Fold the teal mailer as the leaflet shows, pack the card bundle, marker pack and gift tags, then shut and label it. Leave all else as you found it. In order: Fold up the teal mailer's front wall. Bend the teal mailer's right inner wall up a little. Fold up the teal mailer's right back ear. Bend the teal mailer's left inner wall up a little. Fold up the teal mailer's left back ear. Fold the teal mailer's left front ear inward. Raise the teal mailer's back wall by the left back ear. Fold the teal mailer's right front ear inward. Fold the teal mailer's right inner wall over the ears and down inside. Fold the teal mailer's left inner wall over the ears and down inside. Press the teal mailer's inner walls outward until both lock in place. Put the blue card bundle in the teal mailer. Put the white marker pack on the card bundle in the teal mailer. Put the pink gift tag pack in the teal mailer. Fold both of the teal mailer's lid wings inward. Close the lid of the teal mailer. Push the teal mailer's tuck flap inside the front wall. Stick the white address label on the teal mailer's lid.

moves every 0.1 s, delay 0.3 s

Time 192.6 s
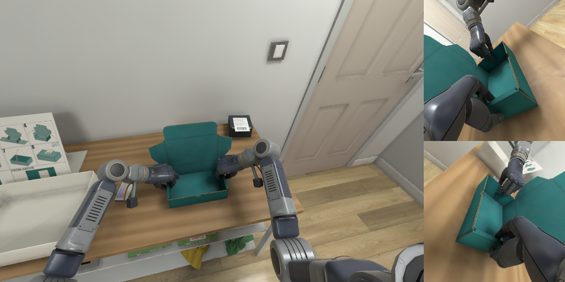C544 R514656354490598516401490504000t513541622i516560624m507545562r490543556l478542551e553633277 L461656344514597520409521464008t514474624i518455623m506449569r490457556l478458551e415628254

L501513500498500506500
L500514499497500505500t502480495
L500515499498500504500
L500515499498500502500m501502500
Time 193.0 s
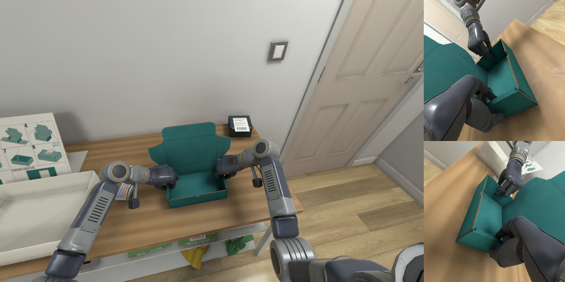C543 R513657355491598516401490504000t512541622i516560624m507545562r490543556l478542551e553633278 L461658345507598520408514463006t515474624i521455622m506449567r490457556l478458551e414628256

hold
L499513499
R500502499500500498500 L499504498499500501500
R500499499500500496500t503508497i501491497 L499496498499500503500t501485496i499506497
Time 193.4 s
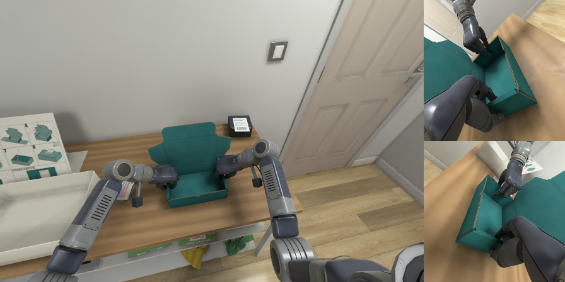C543 R513657355490598516401490504000t512541622i516560624m507545562r490543556l478542551e553633279 L461658346503598519408510463006t515474624i521455622m506450566r490457556l478458551e414627258

R500498499t501503499i500497499 L500495499t500496499i499503499m500501500
Rt500499500i500501500 Lt500502500i500501499m500500499
Rt500498500i500502500 Lt500503500i501499499
Rt500497500i500502500 L501498498t501504500i501498500
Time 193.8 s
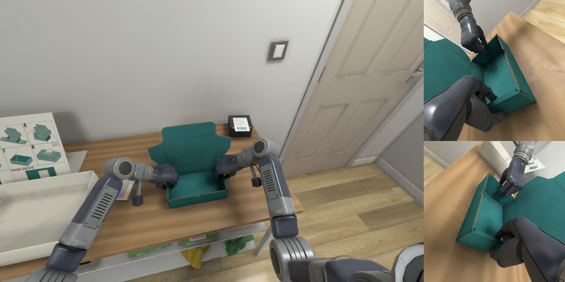C544 R514656354494599516400493504000t512541623i516561624m507545562r490543556l478542551e553633277 L461656344500599517407506463007t515474624i520453623m506450567r490457556l478458551e413626258

Rt500496500i500503500 L501499499500500500500t501504500i501496500
Rt501487501i500509500m500499505r500498504l501499504 Lt500506500i500481502m500502503r500500503l501502504
R500500499t502487502i500508501m500499506r500499503l500499503 L500500499t500502500i498481503m500505506r500501504l500501503
Ri499504501m500500506r500498507l501498506 Lt500498500i496484502m500503504r500502507l501502506
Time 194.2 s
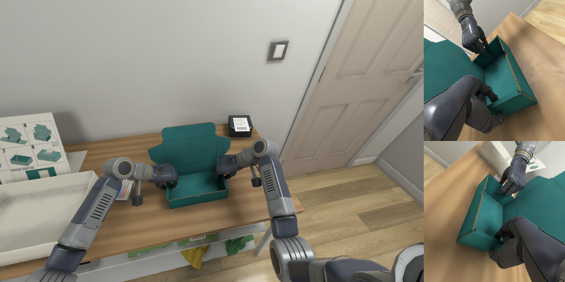C544 R514656354494599516400493504003t512537623i515565624m507545563r490543556l478542551e553633278 L461656344500598517408507463013t515478624i521450623m506450566r490457556l478458551e413626258

Rt502495501m500501505r500500504l500499503 Li496493501m500502503r500501504l500500503
Rt501497500m499501505r500500504l500500503 Li497497500m500502503r500499503l500500503
Ri500499500m499500504r500500502l500500502 Li498498500r500500502l500500502
Rm499500505r500500502 L500499499i498499500m500501501r500500502
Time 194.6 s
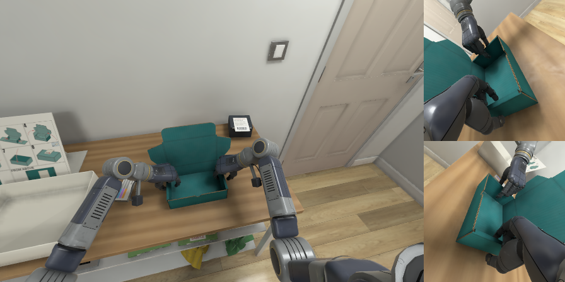C544 R514656354494599516400493504018t515525624i515571625m507544569r490541562l478539557e553633277 L461656344500598517407507463020t515478624i517431625m506454572r490459563l478460557e413626258

R500497499m500500505 L500496499m500501502
R500494499m500500506r500500502l501500501 L500493500r500501501l501500501
R500494500r500499501l501500501 L500494500m500500501r500501501
R500497499m500499500r500499501 L501497499
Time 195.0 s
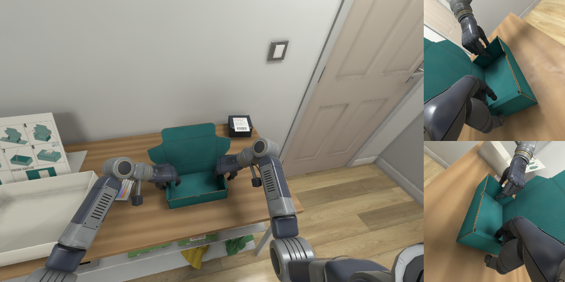C544 R514655354494599516400493504019t515524624i515571626m506544574r490541564l478539558e553633278 L461655344500599517407507463019t515477624i515430625m506456574r490459564l478460558e413626258

Rm500500498 Lr500500501
Lr500500501
hold
hold
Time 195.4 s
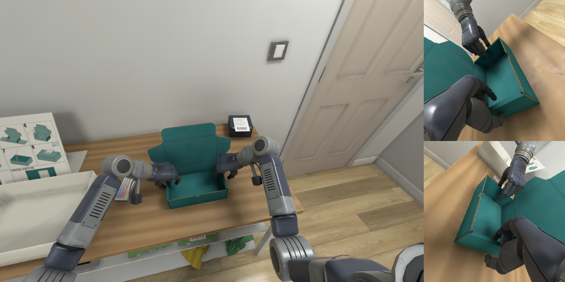C544 R514654354494599516400493504018t515524624i515570626m506543575r490540566l479539559e553632278 L461654344500598517407507463019t515477624i515430625m506456575r490460566l479460559e413626258

R501482497500502500500 L502479497499498500500e493493506
R502466495500505501500 L505460495497494499500e490488512
R504469494500511502500 L514461494495490498500e495490515
R507480494500515502500 L524472494493486498500
R510486493500517503500 L531481495492484498500
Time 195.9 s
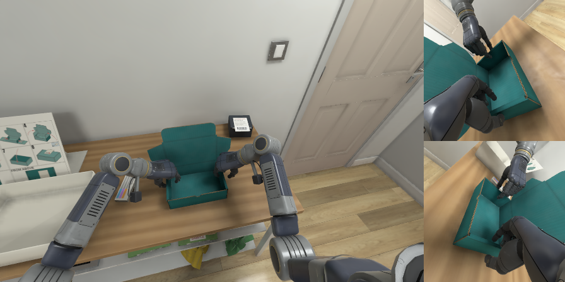C544 R514647353494598516401493508018t515524624i515570626m506544575r490540566l479539559e553632279 L462646343500599515409507459019t515477624i515430625m506456575r490460566l479460559e411623260

R511487493501518503500t500496500i500504500 L535486496493484498500t500504500i500496500
R512490492501517503500t500487500i500512500 L540488495495488499500t500512500i500487500
R513491491500517503500t500480500i500520500 L545488494497493499500t500520500i500480500
R515492491500517503500t500475500i500525500 L549488493t500525500i500475500
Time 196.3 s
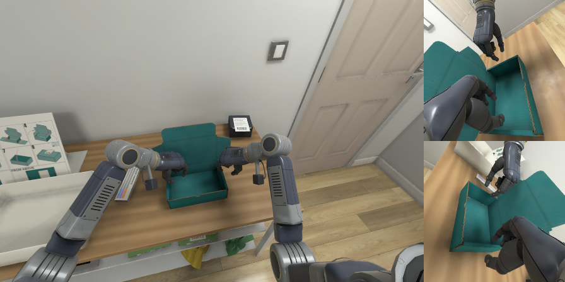C544 R518638350494598519407488536021t515522624i515572626m506544575r490540566l479539559e553634273 L477635341501600504422503437022t515479624i515428625m506456575r490460566l479460559e413621268

R515494491500517503500t500480500i500519499 L548489493t500522499i500480499e517489526
R515495491500517503500 L530493495t500516498i500486498
R515494491500517502500
R514494491501517502500
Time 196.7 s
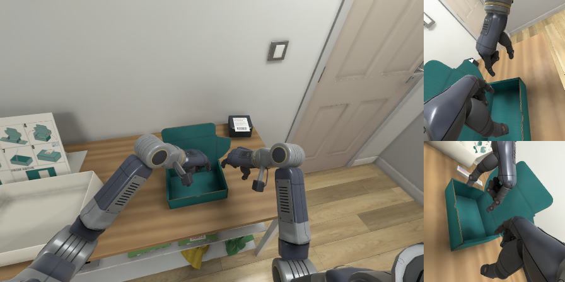C544 R524636347495598520419484556059t515497625i515598626m506544575r490540566l479539559e553637265 L495631339502600502425502434061t515504625i515401626m506456575r490460566l479460559e421618280

R513494491501517503500i500501500
R514495490500517503500
R515495491500518503500
R515495491500518503500
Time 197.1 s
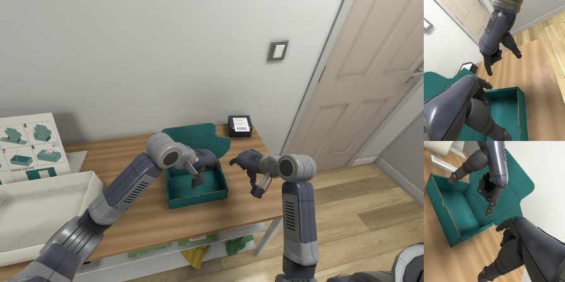C544 R531633343496597522437480575065t515492624i515601625m506544575r490540566l479539559e553639257 L497630338502600502425503434071t515512623i515395624m506456575r490460566l479460559e421617281

R514495491500517502500
R514495491501517502500
R514495491501517503500
R515495491500517503500
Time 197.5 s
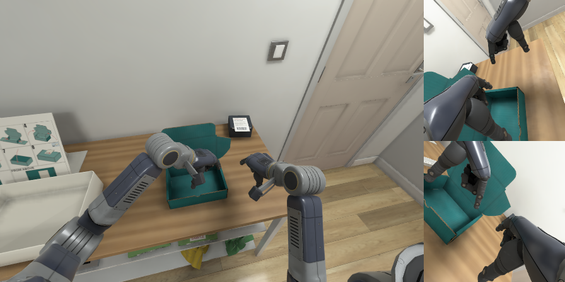C544 R537631340498597523461478589065t515492624i515601625m506544575r490540566l479539559e553639250 L497630339502600502425503434071t515512623i515395624m506456575r490460566l479460559e421617281

R515494491500517502500
R514494491500517502500
R513495491500516503500
R509497494500510502500
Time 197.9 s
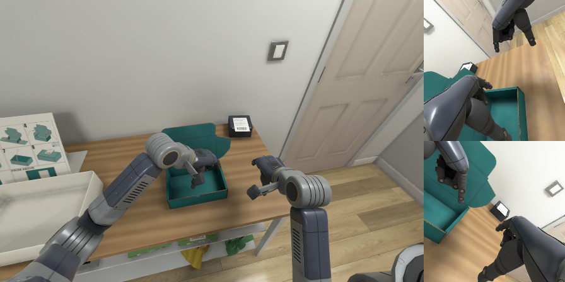C544 R544629336500597524486476596065t515492624i515601625m506544575r490540566l479539559e553639244 L497630339502600502425503434071t515512623i515395624m506456575r490460566l479460559e421617281

hold
L501499499
hold
hold
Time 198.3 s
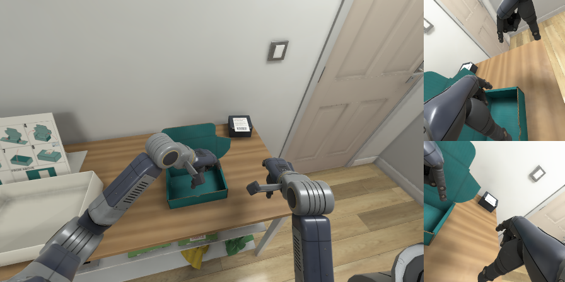C544 R548627334500597524502476597065t515492624i515601625m506544575r490540566l479539559e554639243 L497630339502600502425503434071t515512623i515395624m506456575r490460566l479460559e421617281

hold
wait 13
Le508507497
Le516513494
Le519514493
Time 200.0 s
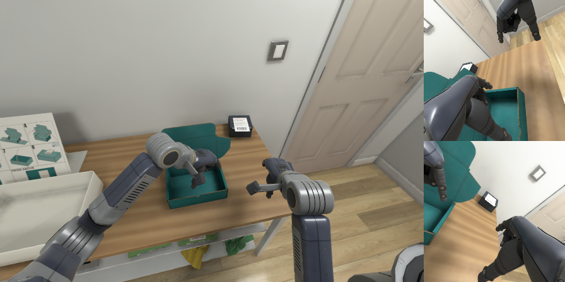C544 R548628334501597524502476597065t515492624i515601625m506544575r490540566l479539559e554639243 L497630339502600502425503434071t515512623i515395624m506456575r490460566l479460559e421617281

Le519513493
Le515509494
L499500499
hold
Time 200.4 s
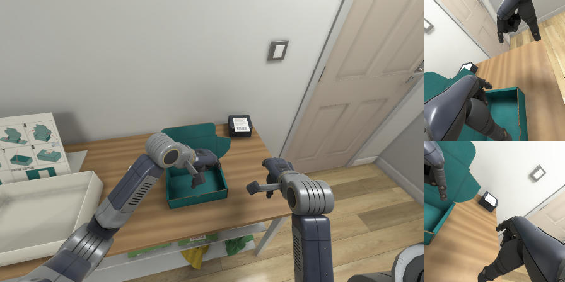C544 R548627334501597524502476597065t515492624i515601625m506544575r490540566l479539559e554639243 L498630339502600502425503434071t515512623i515395624m506456575r490460566l479460559e429623278

hold
hold
hold
hold
B500501501
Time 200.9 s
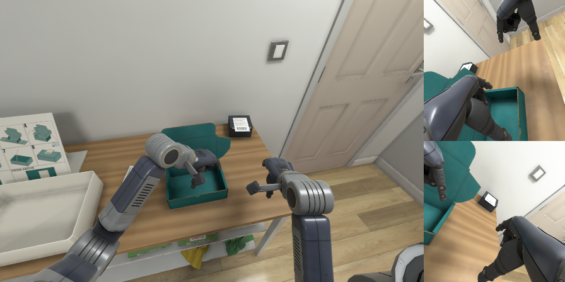C544 R548628334501597524502476597065t515492624i515601625m506544575r490540566l479539559e554639243 L497630339502600502425503434071t515512623i515395624m506456575r490460566l479460559e431624277

B501508506
B503519513
B505530520
B507539526
B508547532
B508554537
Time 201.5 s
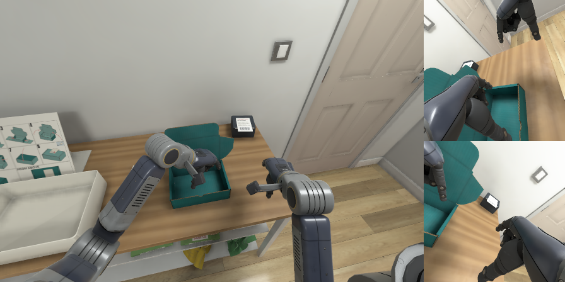C544 R547628334500597524502476597065t515492624i515601625m506544575r490540566l479539559e549639244 L496630339501600502425502434071t515512623i515395624m506456575r490460566l479460559e426624277

B509559541
B509563543
B509564544
B509564544
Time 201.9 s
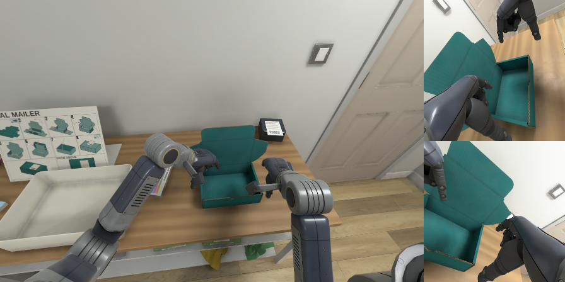C544 R547628334500597524502476597065t515492624i515601625m506544575r490540566l479539559e549639243 L497631338502600502425503434071t515512623i515395624m506456575r490460566l479460559e425624276

B509562543
B508558540
B508551536
B507544531
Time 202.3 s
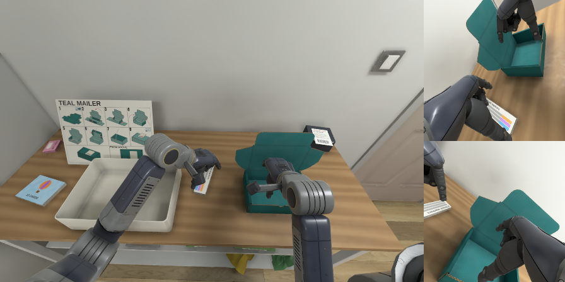C544 R548627334501597524502476597065t515492624i515601625m506544575r490540566l479539559e550639243 L497630338502600502425503434071t515512623i515395624m506456575r490460566l479460559e427624276

B506536525
B504526518
B503516511
B502507505
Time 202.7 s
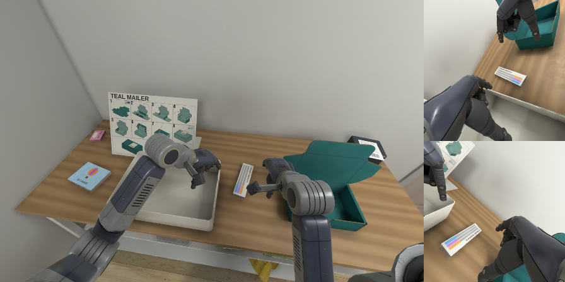C544 R548627334501597524502476597065t515492624i515601625m506544575r490540566l479539559e555639242 L498630338502600502425503434071t515512623i515395624m506456575r490460566l479460559e432624277

B504506505
B509512511
B515523518
B520532525
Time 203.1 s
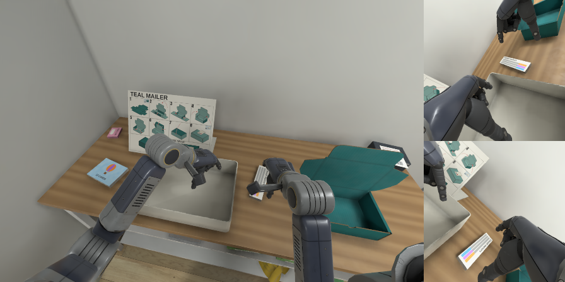C544 R548627334501597524502476597065t515492624i515601625m506544575r490540566l479539559e554639243 L498630339502600502425503434071t515512623i515395624m506456575r490460566l479460559e431624278

B524540531
B528546536
B531551540
L501499498500500500500 B532554543
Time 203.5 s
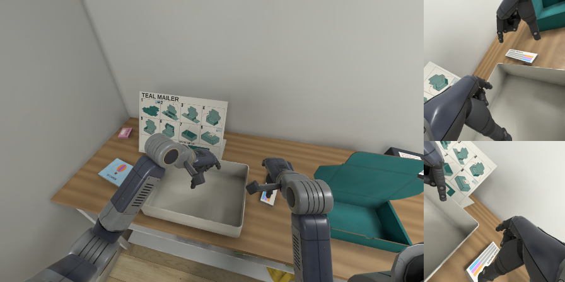C544 R547628334500597524502476597065t515492624i515601625m506544575r490540566l479539559e550639245 L496630339502600502425503434071t515512623i515395624m506456575r490460566l479460559e426624278

B533555544
B533555544
B533554543
B531551540
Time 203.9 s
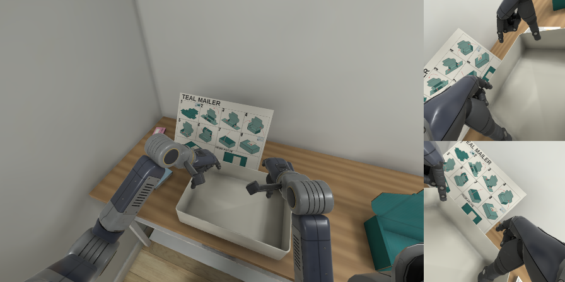C544 R548628334500597524502476597065t515492624i515601625m506544575r490540566l479539559e550639245 L497630338502600502425502434071t515512623i515395624m506456575r490460566l479460559e426624277

B528546536
B524539532
B520532526
B515524520
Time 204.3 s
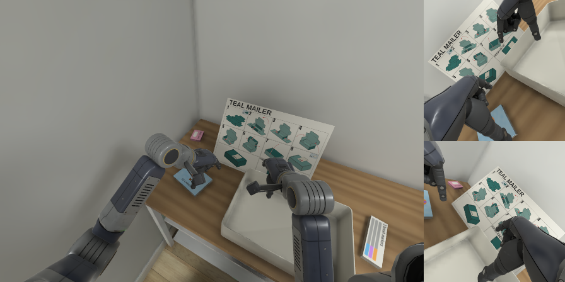C544 R548627334501597524502476597065t515492624i515601625m506544575r490540566l479539559e554639242 L498630338502600502425503434071t515512623i515395624m506456575r490460566l479460559e431624277

B510515512
B504506505
hold
hold
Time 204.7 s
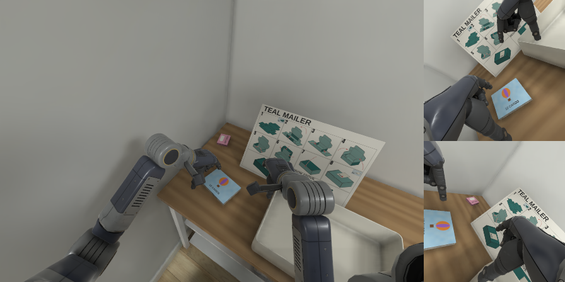C544 R548627334501597524502476597065t515492624i515601625m506544575r490540566l479539559e555639242 L498630338502600502425503434071t515512623i515395624m506456575r490460566l479460559e432624277

hold
hold
hold
hold
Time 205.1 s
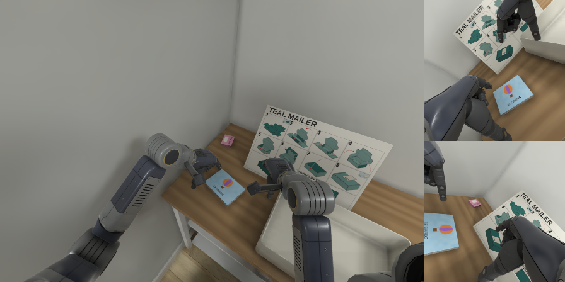C544 R548627334501597524502476597065t515492624i515601625m506544575r490540566l479539559e553639243 L497630338502600502425503434071t515512623i515395624m506456575r490460566l479460559e430624278

hold
hold
hold
hold
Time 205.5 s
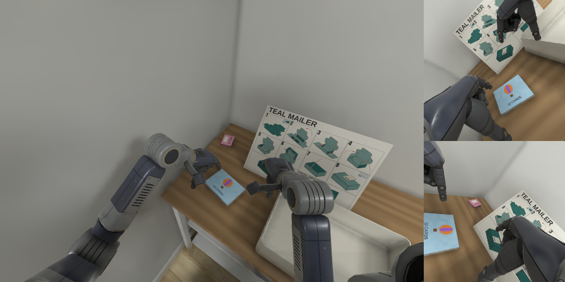C544 R548628334501597524502476597065t515492624i515601625m506544575r490540566l479539559e554639243 L497630339502600502425503434071t515512623i515395624m506456575r490460566l479460559e431624277

hold
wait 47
R513499498501502500500 L506505502
R526498498502504500500 L512511506
R531498497502504500500 L514514507
